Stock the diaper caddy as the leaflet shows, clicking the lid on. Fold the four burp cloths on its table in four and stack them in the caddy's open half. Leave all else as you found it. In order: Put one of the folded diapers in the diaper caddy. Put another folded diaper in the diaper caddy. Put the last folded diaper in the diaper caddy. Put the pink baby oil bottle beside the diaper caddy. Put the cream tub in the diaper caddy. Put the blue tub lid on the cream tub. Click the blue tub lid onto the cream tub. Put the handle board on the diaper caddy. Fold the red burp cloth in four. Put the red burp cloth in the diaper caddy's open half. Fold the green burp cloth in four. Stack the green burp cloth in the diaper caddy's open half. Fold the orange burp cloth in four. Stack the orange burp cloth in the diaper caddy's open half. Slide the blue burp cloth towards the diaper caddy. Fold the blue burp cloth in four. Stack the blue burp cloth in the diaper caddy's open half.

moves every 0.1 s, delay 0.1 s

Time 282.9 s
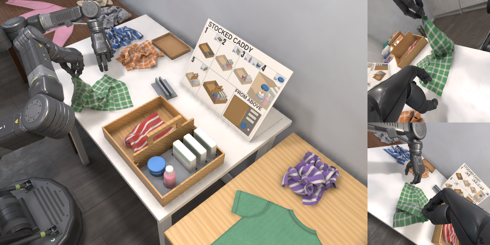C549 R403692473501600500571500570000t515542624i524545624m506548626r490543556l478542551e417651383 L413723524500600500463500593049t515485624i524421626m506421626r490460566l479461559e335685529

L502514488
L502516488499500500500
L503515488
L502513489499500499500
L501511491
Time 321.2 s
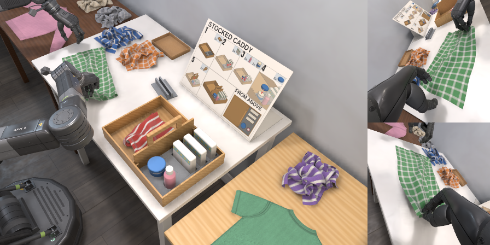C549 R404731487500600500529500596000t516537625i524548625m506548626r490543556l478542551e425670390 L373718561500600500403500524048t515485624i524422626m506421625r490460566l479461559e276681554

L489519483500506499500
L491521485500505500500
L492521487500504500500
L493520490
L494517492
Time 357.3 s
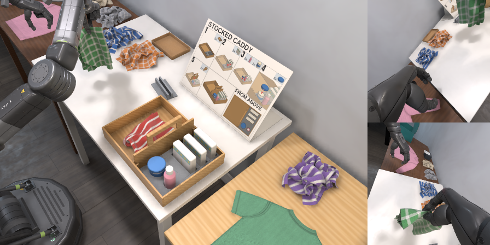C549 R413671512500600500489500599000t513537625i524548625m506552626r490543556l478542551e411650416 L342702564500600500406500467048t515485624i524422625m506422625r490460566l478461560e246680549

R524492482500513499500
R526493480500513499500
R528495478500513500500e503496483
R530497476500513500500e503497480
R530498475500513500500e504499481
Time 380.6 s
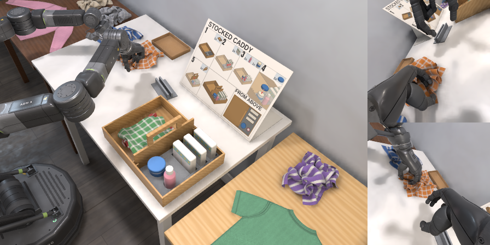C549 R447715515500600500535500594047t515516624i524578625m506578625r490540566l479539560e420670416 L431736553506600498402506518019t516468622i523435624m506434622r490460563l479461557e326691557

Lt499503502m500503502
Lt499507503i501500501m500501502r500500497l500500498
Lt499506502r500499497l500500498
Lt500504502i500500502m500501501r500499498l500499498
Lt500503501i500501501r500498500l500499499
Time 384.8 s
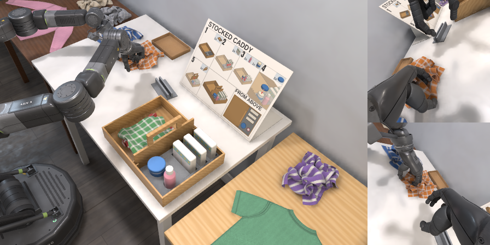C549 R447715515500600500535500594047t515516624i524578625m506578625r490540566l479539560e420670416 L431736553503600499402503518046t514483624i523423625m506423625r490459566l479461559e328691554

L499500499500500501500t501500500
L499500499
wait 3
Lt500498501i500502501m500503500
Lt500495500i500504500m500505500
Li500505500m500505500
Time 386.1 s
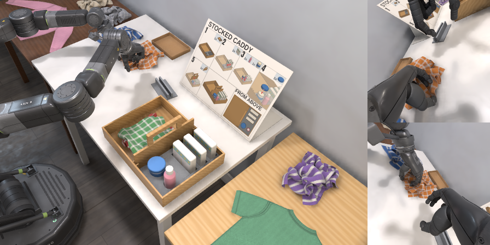C549 R447715515500600500535500594047t515516624i524578625m506578625r490540566l479539560e420670416 L432736552502600499402502518032t515478624i523430626m506432625r490459566l479461559e330691553

Lt500495500i500506500m500505500
Lt500495500i500506500m500505500
Lt500495500i500506500m500506500
Lt500495500i500506500m500506500
Lt500495500i500507500m500506500
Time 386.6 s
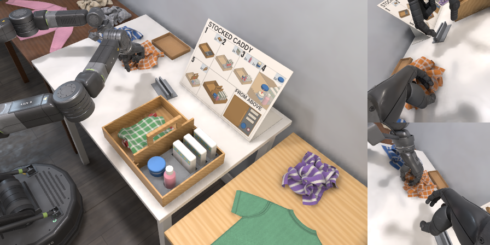C549 R447715515500600500535500594047t515516624i524578625m506578625r490540566l479539560e420670416 L432736552502600499402502518017t515471625i524438626m506439626r490459566l479461559e330691553

Lt500495500i500507500m500506500
Lt500495500i500507500m500506500
Lt500494500i500508499m500506500
Lt500494499i500508498m500506499
Lt500494499m500505499
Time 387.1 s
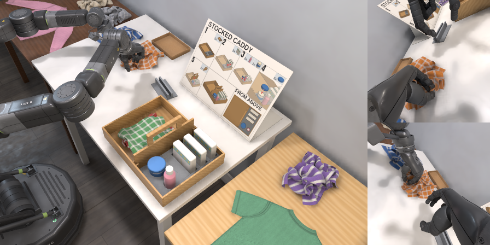C549 R447715515500600500535500594047t515516624i524578625m506578625r490540566l479539560e420670416 L432736552502600499402502518002t515464625i524447626m506448626r490459566l479461559e330691553

Lt500493500
Lt501491497i498504498m499505497
Lt503476490i496511495m498513493r500500497l500500498
Lt505463481i493518492m497520488
Lt505460479i493519491m497521488l501500497
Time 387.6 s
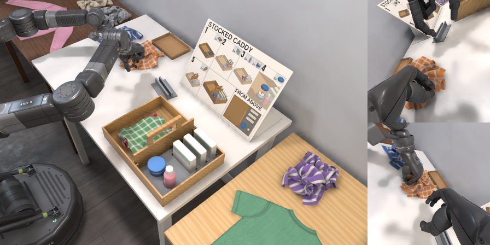C549 R447715515500600500535500594047t515516624i524578625m506578625r490540566l479539560e420670416 L432736552502600499402502518000t515463625i524451625m507450626r490459565l479461559e330691553

Lt504461479r500500497
Ll501499498
Lr499500497l500500498
Lt505462479i493519490r499500497l500500498
Ll500500498
Lt505462479r500499497l500499498
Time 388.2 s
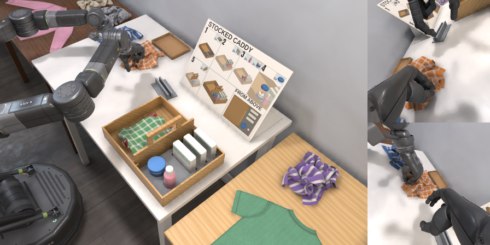C549 R447715515500600500535500594047t515516624i524578625m506578625r490540566l479539560e420670416 L432737552502600499402502518000t516461625i524451625m506455624r490459560l479460555e330691553

Ll500499498
Lr500499498l500499498
Lr500499498
Ll500499499
Lr500499499
L498499500r500499499
L497497500
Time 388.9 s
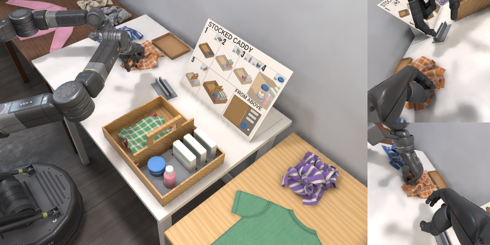C549 R447715515500600500535500594047t515516624i524578625m506578625r490540566l479539560e420670416 L432736552502600499402502518000t516459624i525449626m506456624r490458556l478458551e330691553

L496493500501500500500
L494488500501500501500i492522489
R498498500499499500500 L492483500
R498499500 L489480501
R497499501 L486480502500499501500
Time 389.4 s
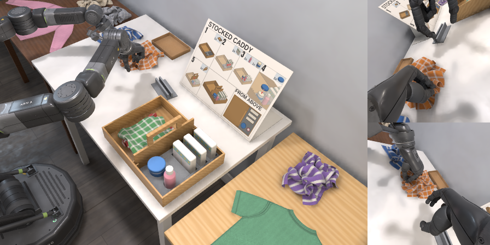C549 R447715515500600500535500594047t515516624i524578625m506578625r490540566l479539560e420670416 L430733552501600500402501518000t516459624i525449626m506456624r490457556l478458551e328688554

R496499502e499497503 L484481502
R495499503 L483482502500499500500e487488511
R495500504 L481484502500499500500
R494500504 L479484503500498500500
R494500504 L478486503
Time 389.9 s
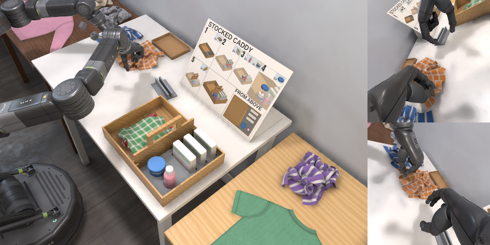C549 R446715516500600499534501594047t515516624i524578625m506578625r490540566l479539560e420669417 L423724553500600500401500517000t517459624i525449626m506456624r490457556l478458551e321683560

R494500504 L479486503500498500500
R494500504 L479486503
R494500504 L479486503500498500500
R494500504 L479485503
R494499504 L479485503500498500500
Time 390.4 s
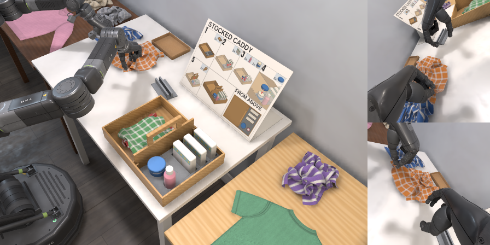C549 R444715518500600499534501594047t515516624i524578625m506578625r490540566l479539560e420669419 L412717555500600501401500513000t517459624i525449626m506456624r490457556l478458551e311679567

R494499504 L479486503
R495499504 L480486503500498500500
R495500503 L482487502e486491505
R496500502 L485490502500499501500
R497499501 L489492501
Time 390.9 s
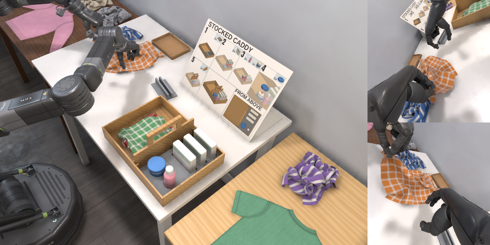C549 R441716521500600499534501594047t515516624i524578625m506578625r490540566l479539560e419668420 L402711557500600501401500510000t517459624i525449626m506456624r490457556l478458551e302676571

R498499501 L493495500
hold
hold
hold
hold
R496499500 L497499501
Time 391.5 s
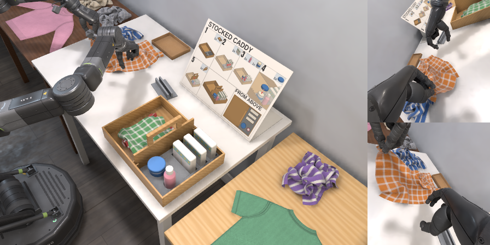C549 R441716521500600499534501594047t515516624i524578625m506578625r490540566l479539560e419668421 L400709557500600501401499510000t517459624i525449626m506456624r490457556l478458551e300674571

R493499500 L494499503
R488499501 L490500506
R484500502 L487501508500499499500
R479501503 L484502510
R476501503 L482503512
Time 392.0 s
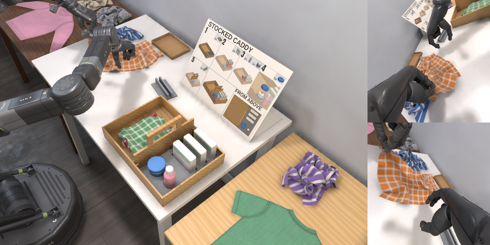C549 R436717522500600499534501594047t515516624i524578625m506578625r490540566l479539560e419668421 L396709560500600501400500509000t517459624i525449626m506456624r490457556l478458551e296675573

R475501503e498493503 L481503512
R475501504501501500500e497492504 L480503512
R475501504 L480502512
R476501503 L481502512499500500500
R479501502 L483502511
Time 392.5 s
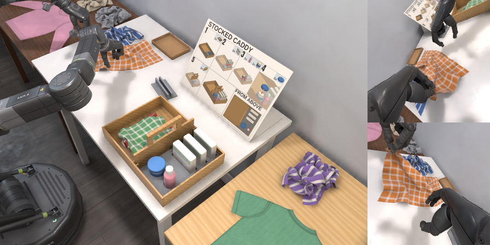C549 R423718524500600500535500594047t515516624i524578625m506578625r490540566l479539560e418665422 L386711566501600500400501509000t517459624i525449626m506456624r490457556l478458551e287677576

R482501502 L486502509
R486500502 L489501506
R490500501 L493500504
L496499501
hold
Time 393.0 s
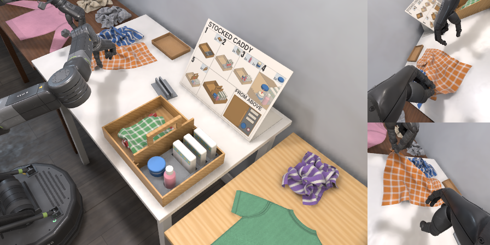C549 R416718525500600500535500594047t515516624i524578625m506578625r490540566l479539560e417663424 L381712570501600500400501509000t517459624i525449626m506456624r490457556l478458551e280679577

hold
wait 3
R500499498 L500499499
hold
hold
hold
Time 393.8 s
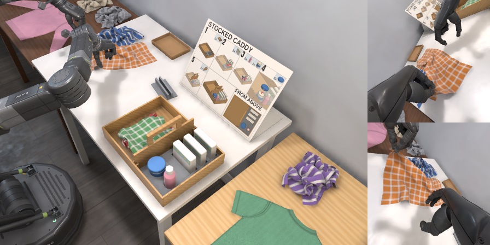C549 R416718525500600500535500594047t515516624i524578625m506578625r490540566l479539560e417663423 L381712570500600500400500509000t517459624i525449626m506456624r490457556l478458551e280679577

R502498497500499500500 L499501500
R504497496500497500500 L497504502500500499500
R508495493500494500500 L495508505500500498500
R511494491500492500500 L494511507500500498500
R514493489500490500500 L493515509500500497500e489507502
R517491487500488500500 L491518511500500497500
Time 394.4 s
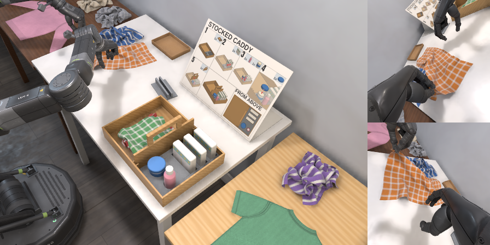C549 R419717523500600500528500596047t515516624i524578625m506578625r490540566l479539560e418665420 L379716572502600499400502509000t517459624i525449626m506456624r490457556l478458551e278682578

R518491486500488500500e503506488 L490520512500500497500
R518491486501488500500 L490519512500500497500
R516492488500489500500 L491518511500500497500
R513493490500490500500 L492514509500501497500
R509495493500493500500 L494510506
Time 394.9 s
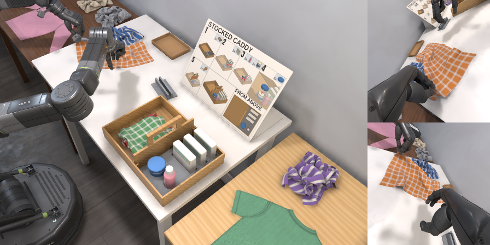C549 R428713517500600500508500600047t515516624i524578625m506578625r490540566l479539560e420669415 L375726579508600499401508509000t517459624i525449626m506456624r490457556l478458551e270687579

R506496494500496500500 L496506503500500499500
L498502501
L499500500
hold
hold
Lt504464480m498514490
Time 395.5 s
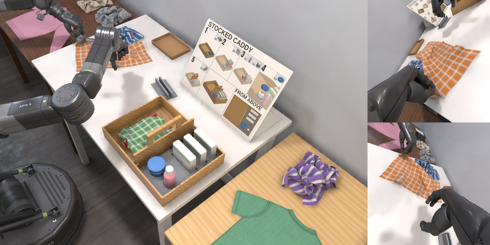C549 R431712515500600500501500600047t515516624i524578625m506578625r490540566l479539560e420670414 L373729581510600499401510509000t517459624i525449626m506456624r490457556l478458551e268689579

Lt502475488i495513494m499505495r500501502l500501501
Lt500498497i499494500m501488500r500501504l501501503
Lt499515500i499484499m501477502r500502508l501503506
R500499499 Lt500525503i499482500m501478503r500501505l501502507
Li499485499m501484502
Lt499509501i499494500r500500502
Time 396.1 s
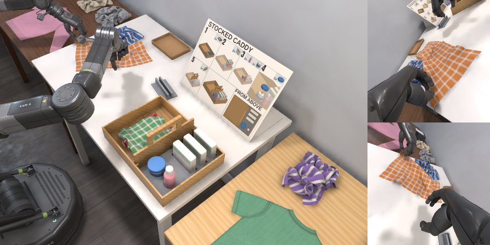C549 R431712515500600500501500600047t515516624i524578625m506578625r490540566l479539560e420670414 L373729581509600499401509509016t516468624i524436625m506437625r490459562l479461557e268689579

Lt500501500m501497500l500500501
Li500501500r500500502
Lr500500502
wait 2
R501498497500498500500 L499495499500498500500t500506500i500494500m500494500
R503498495500495500500 L498489498500496502500t500509500i500491500m500491500
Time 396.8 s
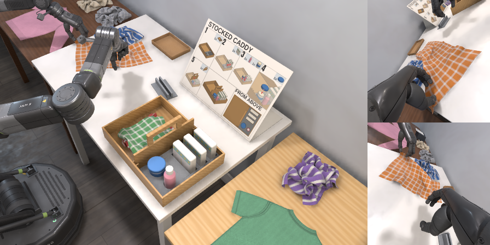C549 R431712515500600500501500600047t515516624i524578625m506578625r490540566l479539560e420671414 L374729581509600499401509509030t515476624i524431625m506431625r490459566l479461559e268689579

R506497491500493500500 L498482496500493503500
R508497488500491500500 L498478493501490505500
R510497487500489500500 L499477489500486505500
R510497487500488500500 L501478484500484505500e510480498
R510497490500489500500 L504484480500482503500
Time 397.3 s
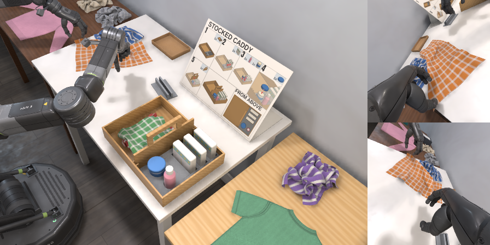C549 R435711511500600500488500599047t515516624i524578625m506578625r490540566l479539560e421673413 L373721578504600500400504495047t515484624i524422625m506422625r490459566l479461559e269684579

R508497492500490500500 L507489477500481502500
R507498494500491500500 L508494475500481501500
R506497495500492500500 L509495473500482500500
R506498495500492500500 L509495472500481500500
R506497494500492500500 L509496472499481500500
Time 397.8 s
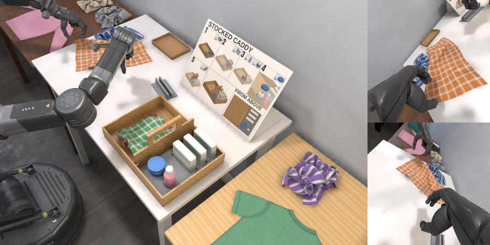C549 R439710507500600500471500596047t515516624i524578625m506578625r490540566l479539560e422676414 L376716567500600501407501464048t515485624i524422625m506422625r490459566l479461559e276677577

R506498494500492500500 L510498473500481500500e530486492
R505498495500492500500 L510501473500481500500e530486491
R504498496500492499500 L511504474500481500500
R503498496500492499500 L512506475500481499500
R502499496500491500500 L514510476500481500500
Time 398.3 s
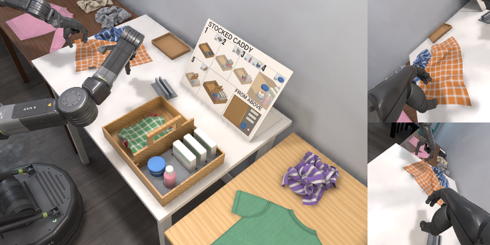C549 R443710505500600500457500590047t515516624i524578625m506578625r490540566l479539560e422677417 L382716554500600500424500435048t515485624i524422625m506422625r490459566l479461559e291670573

R502499497500491500500e498497509 L513512477500482500500
R502498497500493500500 L512512479500484500500
R501498497500494500500 L510509483500486500500
R500499498500496500500 L507507487500490500500
R499499499500497500500 L504504492500493500500
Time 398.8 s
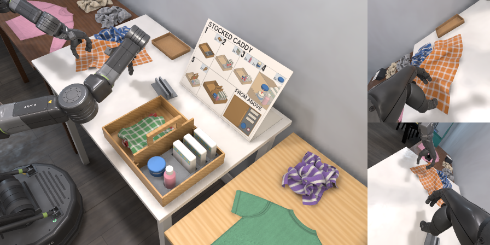C549 R444710503500600500445500584047t515516624i524578625m506578625r490540566l479539560e421676420 L389722543500600501447501415048t515485624i524422625m506422625r490459566l479461559e309670566

L501502496
hold
hold
hold
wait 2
R498498501 L498499501
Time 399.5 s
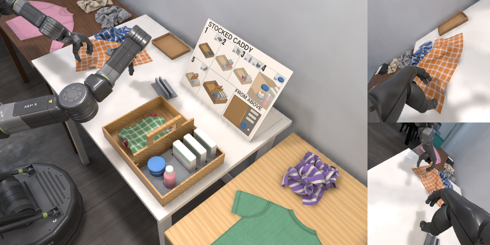C549 R444710503500600500443500582047t515516624i524578625m506578625r490540566l479539560e421676421 L390724540500600501452501412048t515485624i524422625m506422625r490459566l479461559e313671564

hold
L498499501
hold
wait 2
L498501500
L497503501
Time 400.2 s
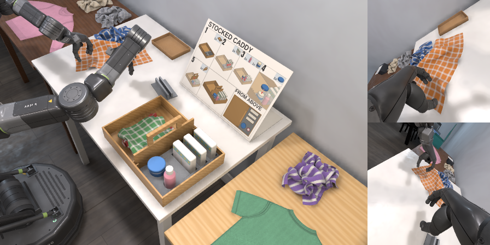C549 R444710503500600500443500582047t515516624i524578625m506578625r490540566l479539560e421676421 L390724541500600501452501412048t515485624i524422625m506422625r490459566l479461559e313671564

L495507501500501499500
L494510501
R498499500 L492514501e496505504
L491516502500501500500
L492515502500502500500
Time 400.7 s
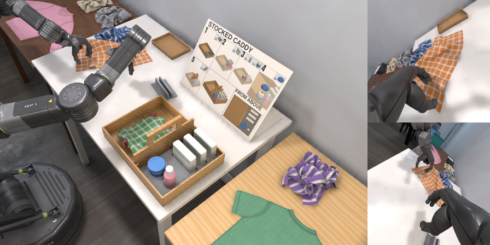C549 R444710503500600500443500582047t515516624i524578625m506578625r490540566l479539560e421676421 L388728541501600501451501413048t515485624i524422625m506422625r490459566l479461559e311673566

L493512501
L494509500
L496506500
hold
hold
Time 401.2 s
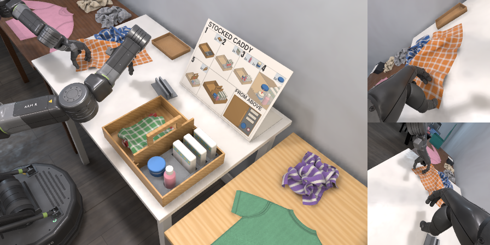C549 R444710503500600500443500582047t515516624i524578625m506578625r490540566l479539560e421676421 L385734542501600501450501413048t515485624i524422625m506422625r490459566l479461559e309676567

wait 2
L498500500500501500500
L498501501
L498502501
L499503500
L499503500
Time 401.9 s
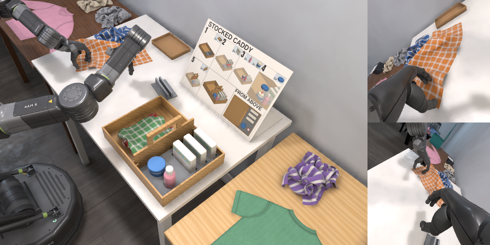C549 R444710503500600500443500582047t515516624i524578625m506578625r490540566l479539560e421676421 L385735542501600501449501414048t515485624i524422625m506422625r490459566l479461559e309676568

L499502500
L499500500501500499500
hold
hold
L499500500
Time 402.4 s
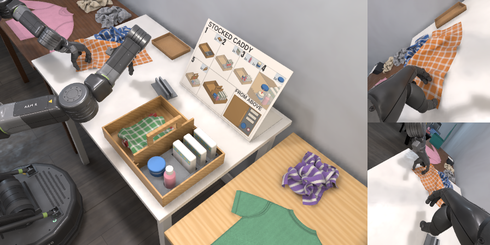C549 R444710503500600500443500582047t515516624i524578625m506578625r490540566l479539560e421676421 L385736542501600501449502414048t515485624i524422625m506422625r490459566l479461559e309677568

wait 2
Lt500494500i500505500m500505500
hold
Lt500494500i500505500m500505500
Lt500495500i500505500m500505500
Lt500496500m500505500
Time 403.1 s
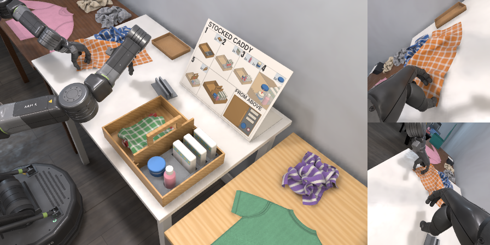C549 R444710503500600500443500582047t515516624i524578625m506578625r490540566l479539560e421676421 L385737542501600501449502414038t515480624i524427625m506427625r490459566l479461559e309677568

Lt500496500i500505500m500505500
Lt500496500i500505500m500505500
Lt500495500m500505500
Li500505500m500505500
Lt501495500i500505500m500505500
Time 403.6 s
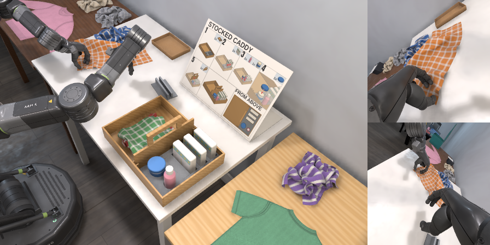C549 R444710503500600500443500582047t515516624i524578625m506578625r490540566l479539560e421677421 L385736542501600501449502414025t514475625i524434625m506435625r490459566l479461559e309677568

Lt501495500i500505500m500505500
Lt501495500i500505500m500505500
Lt500495500i500505500m500505500
Lt500495500i500505500m500505500
Lt500494500i500505500m500505500
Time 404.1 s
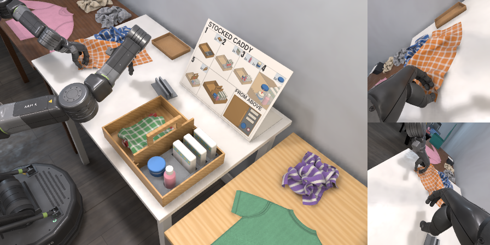C549 R444710503500600500443500582047t515516624i524578625m506578625r490540566l479539560e421676421 L385736542501600501449502414012t515469625i524442625m506443625r490459566l479461559e309677568

Lt500494500i500505500m500505500
Lt500494500i500505500m500505500
Lt500494500i500506500m500506500
Lt500493499i500506499m500506499
Lt500493499m500505499
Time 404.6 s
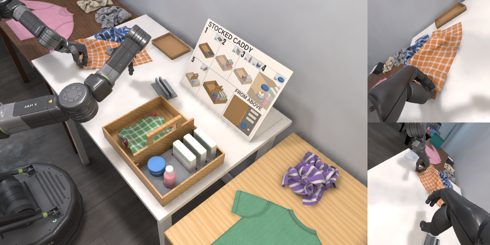C549 R444710503500600500443500582047t515516624i524578625m506578625r490540566l479539560e421676421 L385736542501600501449502414000t515464626i524448626m507449626r490459566l479461559e309677568

Lt502481494i497508497m499509495r500500499l500500499
Lt504468486i495514494m497515491r500500497l501500498
Lt506457477i493519491m496520487l501499497
Lr500500497
Lm496521487r500500497l501500497
Ll500500498
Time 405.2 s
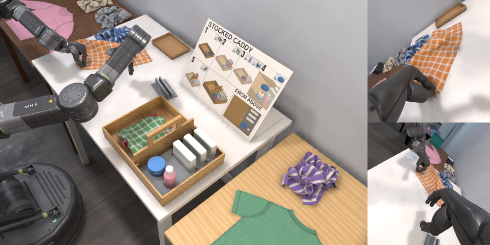C549 R444710503500600500443500582047t515516624i524578625m506578625r490540566l479539560e421677421 L385736542501600501449502414000t515460625i524453624m507450626r490459563l479460557e309677568

Lr500500497l500500498
Lt506460478r500500497l500500498
Ll500499498
Lr499499498l500499498
hold
L498499500r500499498l500499499
